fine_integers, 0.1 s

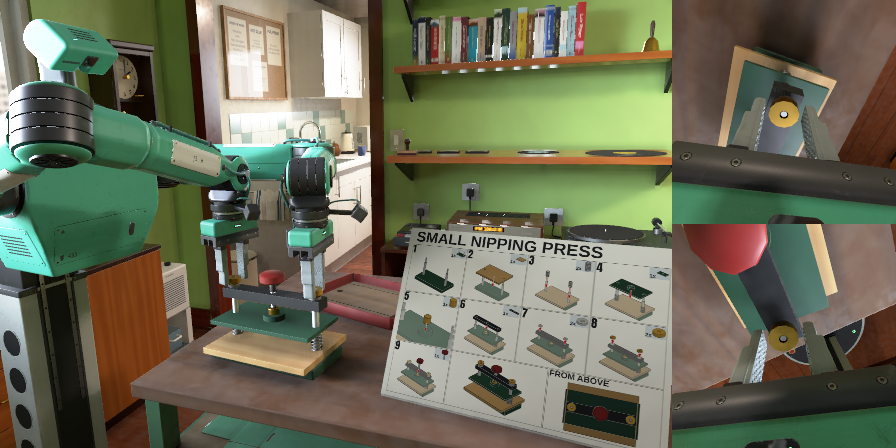R 448 59 160, 0 0 -100, -19 -98 0, 38. L 638 63 158, 0 1 -100, 17 -99 -1, 38. Base. Camera 1148 -758 483, -48 85 -21, 88 48 -3
44841,5914,15958,31253,-3004,76,3834,63761,6332,15822,-31188,-2615,-70,3832,0,0,0

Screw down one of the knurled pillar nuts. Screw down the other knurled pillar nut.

44832,5917,15875,31343,-1774,61,2234,63775,6321,15800,-31064,-3837,-45,2232,2,10,4
